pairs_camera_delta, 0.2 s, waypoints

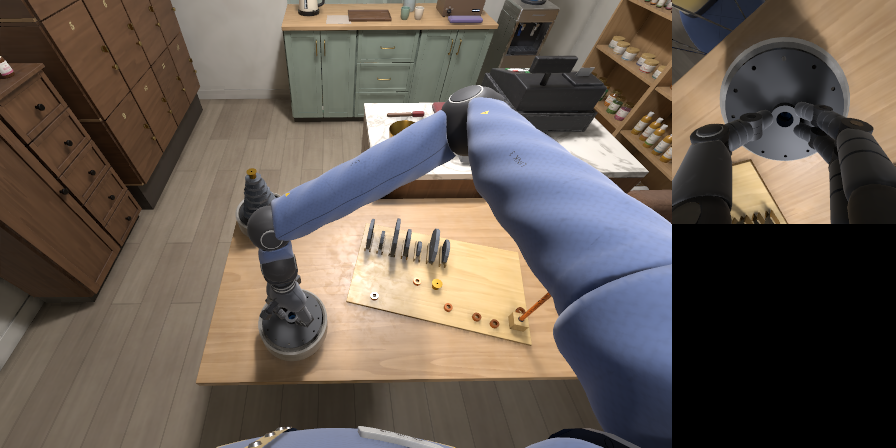R -124 256 867, 0 64 77, -80 -46 38, 27, tips 0 -26 176, 15 23 178, -15 24 178. Base. Head 0 50. Camera 1729, 0 -64 -77

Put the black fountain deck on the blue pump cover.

position x=+0 y=+3 z=+4 grip=-15 thumb thumb_x=+0 thumb_y=+16 thumb_z=-6 index index_x=+0 index_y=-13 index_z=-4 middle middle_x=+0 middle_y=-13 middle_z=-4 | base forward=+0 left=+0 turn_left=+0.0
